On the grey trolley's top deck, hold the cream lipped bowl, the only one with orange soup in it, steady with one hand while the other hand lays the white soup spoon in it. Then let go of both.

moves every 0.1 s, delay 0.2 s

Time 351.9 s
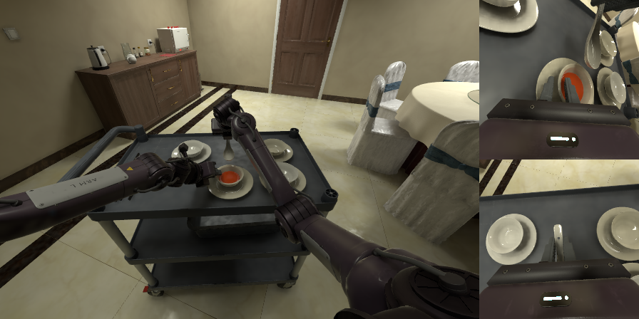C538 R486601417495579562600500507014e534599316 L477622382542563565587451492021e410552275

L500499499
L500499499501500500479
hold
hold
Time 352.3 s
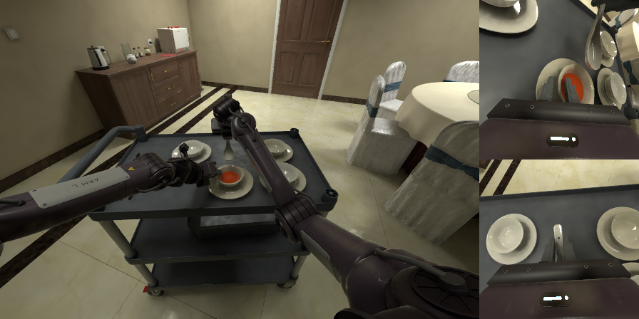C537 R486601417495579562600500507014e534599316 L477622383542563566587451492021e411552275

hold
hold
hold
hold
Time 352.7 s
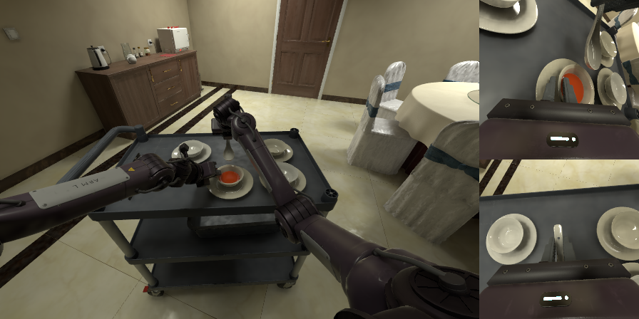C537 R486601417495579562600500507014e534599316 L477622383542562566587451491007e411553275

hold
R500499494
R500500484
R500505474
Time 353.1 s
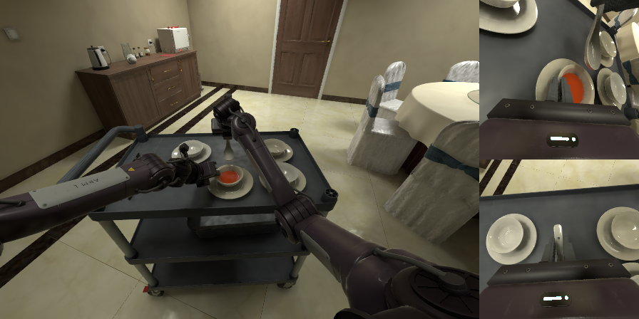C537 R486601417495579562600500507014e534599316 L477622383542562566587451491004e410553275

R500514468
R500521470
R500524480
R500523489
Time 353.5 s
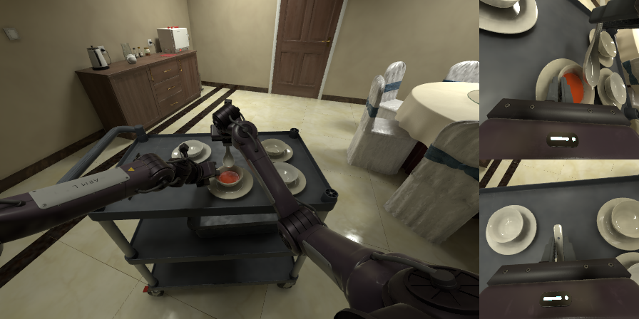C537 R486604407495578562600500507014e537606311 L477622383542562566587451491004e411553275

R501518492
R500512493
hold
R500500498
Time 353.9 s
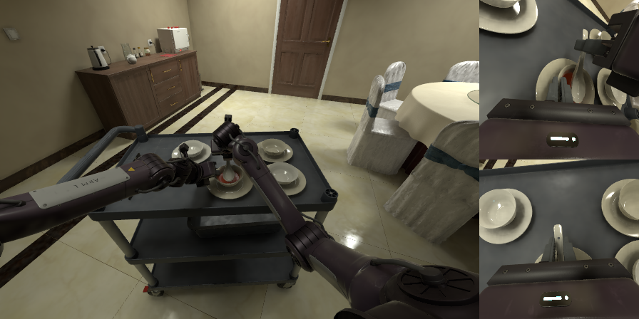C537 R487614401495579562600500507014e541612306 L477622383542563566587451491004e411553275

hold
hold
hold
hold
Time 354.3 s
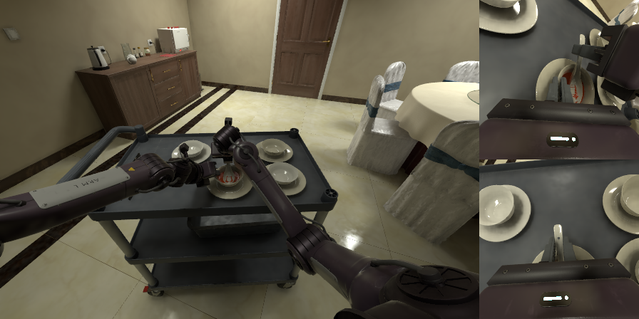C537 R487616401495579562600500507014e542613305 L477622383542563566587451491004e411553275

hold
hold
hold
R500498498502500500500
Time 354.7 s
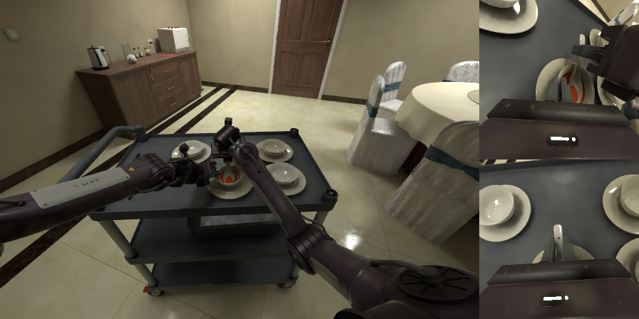C537 R487616401495579562600500507014e542613305 L477622383542563566587451491004e411553275

R500498498504500500516
R500498498
hold
R499498499501500500500
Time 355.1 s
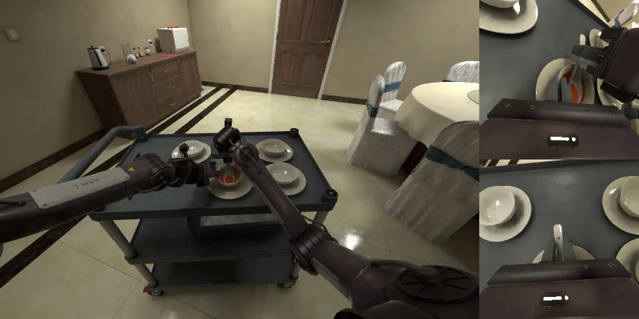C537 R487615400495577564600500507014e544613305 L477622383542563566587451491004e411553275

hold
R500499499
R500498499
R500490498499500500500
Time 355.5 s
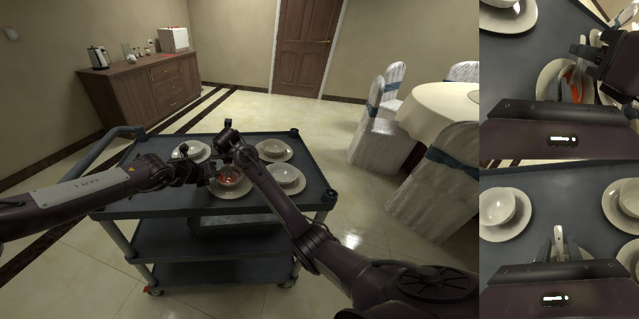C537 R487615400496576565600500507030e544613305 L477622383542563566587451491004e411553275

R500479496497500500507
R499466494497500500500
R500458494498500500516
R500455495
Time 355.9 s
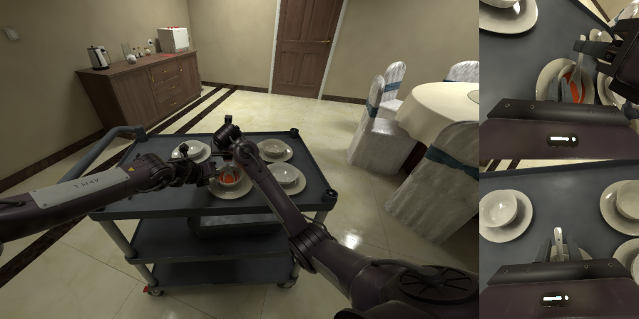C537 R487611400495577563600500507030e542612306 L477622383542563566587451491004e410553275

R500457495499501499513
R500467496
R500479497500500500500 L500499499500500500517
R500490498
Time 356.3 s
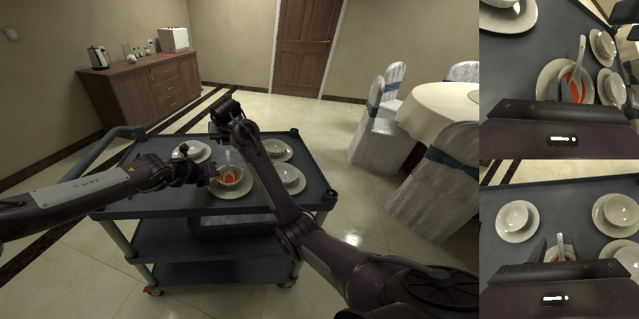C537 R487592398496579561600500507050e534606310 L477622383542562566587451491004e411553275

hold
hold
hold
hold
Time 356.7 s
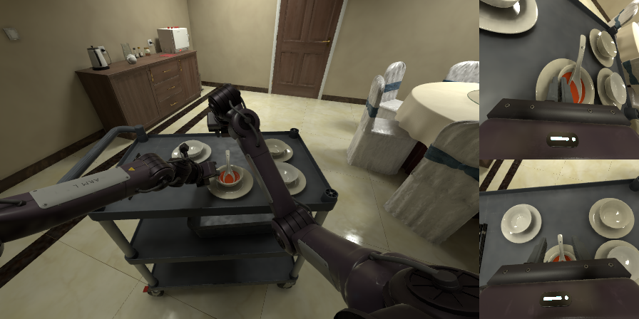C537 R487587397496579561600500507050e532604312 L477622383542563566587451491008e411553275

L499498497
L495492491e495492497
L490485484500500500510
L485475477
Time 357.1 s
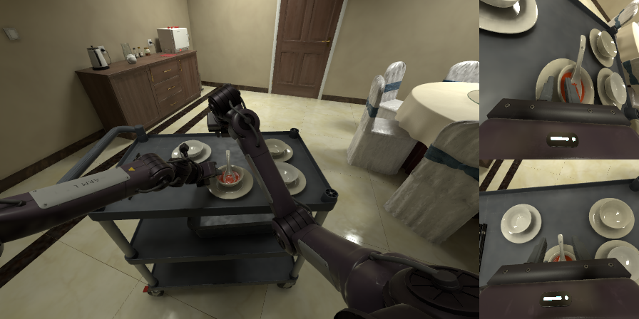C537 R487587397496579561600500507050e532604312 L477622382542563566587451491021e410552275

L483468471500500500524
L482465470e475479477
L484467472500500500508e479479477
L488474480
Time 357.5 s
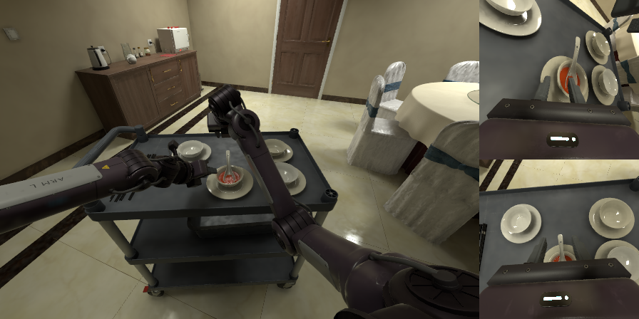C537 R487587397496579561600500507050e532604312 L471612373541562566587451491042e401545268

L493483487
L497492494
hold
hold
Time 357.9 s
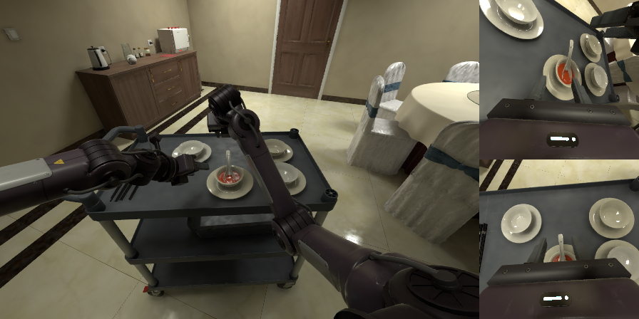C537 R487587398496579561600500507050e533604312 L466601365541562566587451492050e393538260

L500499498
hold
hold
hold
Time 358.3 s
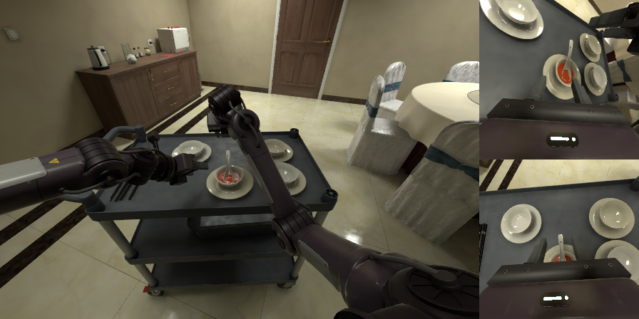C537 R487587398496579561600500507050e532604312 L466600364541563566587451492050e393537259

hold
hold
hold
hold
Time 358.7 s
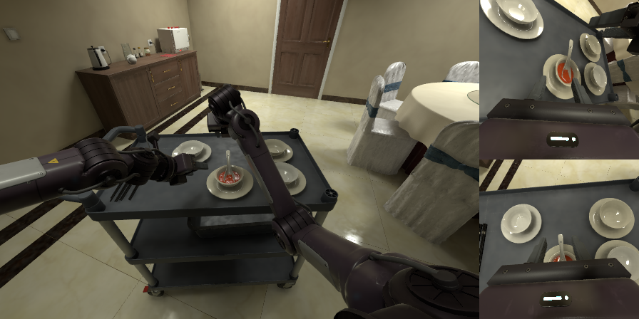C537 R487587398496579561600500507050e533604312 L466600364541563566587451492050e393537259

hold
hold
hold
hold
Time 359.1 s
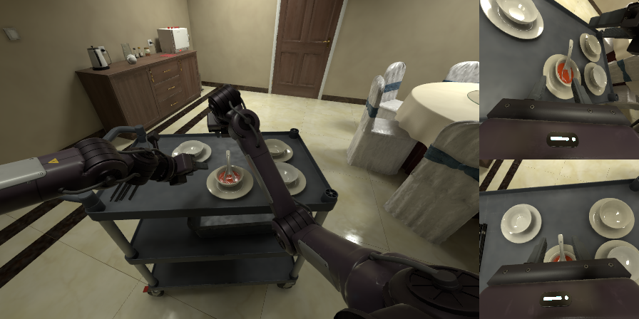C537 R487587398496579561600500507050e533604312 L466600364541563566587451492050e393537259

hold
hold
hold
hold
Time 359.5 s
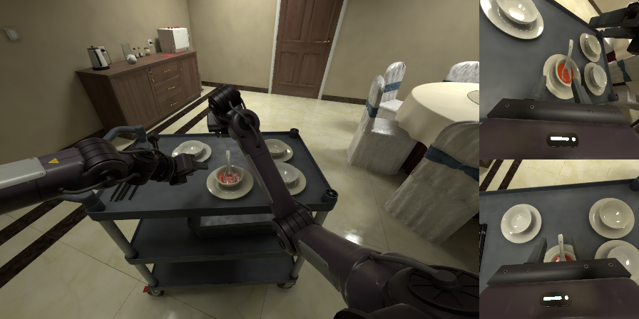C537 R487587398496579561600500507050e533604312 L466600364541563566587451492050e393537259

hold
hold
hold
hold
